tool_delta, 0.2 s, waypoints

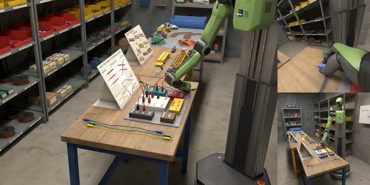R 324 861 2063, 1 70 72, 100 0 -1, 8, tips 16 30 124, 16 63 126, 6 44 74, -10 40 66. Base. Camera 1676, 0 40 92, 100 -1 0

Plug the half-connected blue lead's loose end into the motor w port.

R498500502500499500495t499505500i500494500m500500500r500500499 B500500500
